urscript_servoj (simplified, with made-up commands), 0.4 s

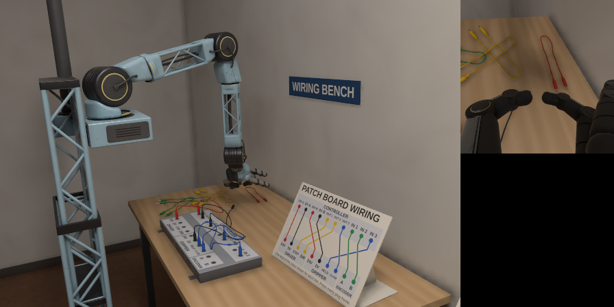R joints -13 72 0 108 -44 -43 78, 682 278 114, 37 57 -74, 90 -41 14, 16, tips 0 -21 158, 30 123 158, 0 18 160, -30 124 157. Torso joints 826. Base. Camera -148 -1488 765, 39 89 -24, 91 -41 -5
servoj([-0.2303, 1.2574, -0.0010, 1.8803, -0.7651, -0.7430, 1.3661])
rq_move(228)
set_thumb([0.000, -0.021, 0.158])
set_index([0.030, 0.123, 0.158])
set_middle([0.000, 0.018, 0.160])
set_ring([-0.030, 0.124, 0.157])
set_torso([0.826])
set_base([0.000, 0.000, 0.0000])

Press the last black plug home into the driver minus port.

servoj([-0.2585, 1.3319, -0.0010, 1.9011, -0.5977, -0.8523, 1.2916])
set_index([0.030, 0.125, 0.157])
set_ring([-0.030, 0.125, 0.157])
set_torso([0.825])
set_base([0.000, 0.000, 0.0001])
